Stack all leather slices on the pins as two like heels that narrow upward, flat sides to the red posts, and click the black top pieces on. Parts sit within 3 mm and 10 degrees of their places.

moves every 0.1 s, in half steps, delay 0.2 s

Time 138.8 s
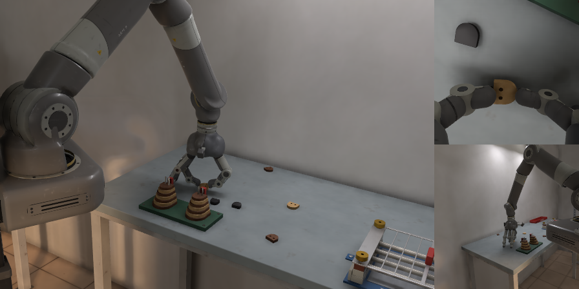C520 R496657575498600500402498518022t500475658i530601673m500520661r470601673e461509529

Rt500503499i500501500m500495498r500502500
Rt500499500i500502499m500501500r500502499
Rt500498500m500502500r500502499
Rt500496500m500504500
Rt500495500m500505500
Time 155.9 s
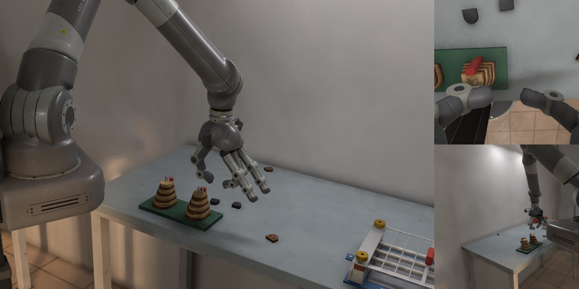C520 R509633528500600500581500441031t500472658i530624657m500526660r470625657e434500533

R599554446502524499500e599566506
R586554452501520497500
R563550464501512497500
R537536479
R514518493501502497500
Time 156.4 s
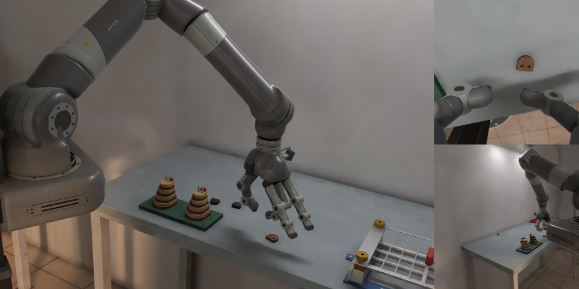C520 R536646512499600500566500424031t500472658i530624657m500526660r470625657e462517536

hold
hold
hold
R501522502
R501544502
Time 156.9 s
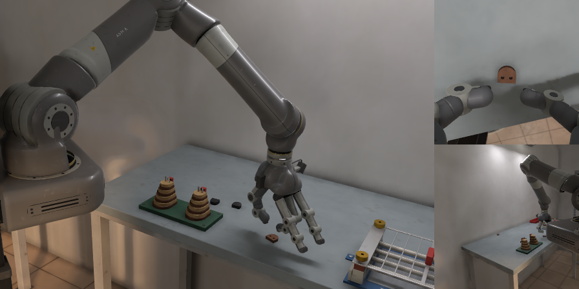C520 R541651510500600500563500423031t500472658i530624657m500526660r470625657e467522535

R501544502
R500530500t500504500m500495500
R498516501t500505500
R500506500m500494500
Rt500504500m500494500
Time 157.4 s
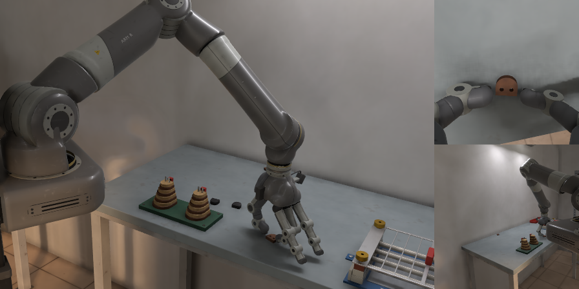C520 R542659510500600500563500423030t500472658i530624657m500525661r470625657e471527536

R500498500t500498499m500499499
R500498500t500501498i500498502m500495497r500498501
Ri500495505r500497503
Rt500503499i500494505m500495498r500496503
Ri500494505m500495498r500493506
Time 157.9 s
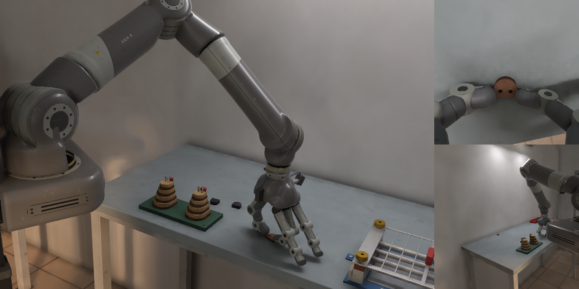C520 R542660510500600500564500423021t500475658i530624657m500520660r470624658e471527536

R500496500t500504498i500496503m500494498
R498480501500496500500t500505498i500494504m500493497r500493505
R497458502500488500500t500506498i500494504m500492497
R487428506500462500500t500507497i500493505m500491496r500495503
R475410513500432500500i500493505m500490496r500494504e455422470
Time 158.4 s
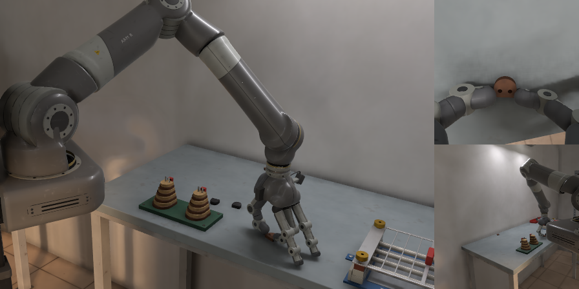C520 R542658510500600500564500424020t500475658i530616664m500519660r470616665e470525536

R462412522498410501500t500507496i500493504m500489495r500493504
R452426529498400501500t500508496i500495503m500488494r500493504
R444442532498398501500i500495502m500487494r500494503
R436452534499398503500t500509496i500496502r500495503
R433462540499398503500i500495503m500486493r500496503
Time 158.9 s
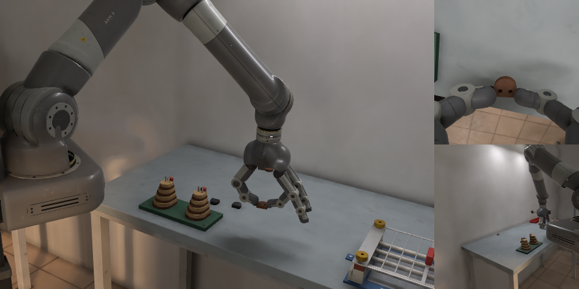C520 R534637515501600500598499479020t500476658i530606671m500519660r470606670e458505526

R429470542498398501500t500510495i500496502m500485492r500496503e452454455
R425478542498400501500i500496502m500484492r500495502e455462460
R423484544499400503500t500511495i500496502e463468460
R426492544499400503500i500496502r500497501e469474463
R426496544498400501500e473478468
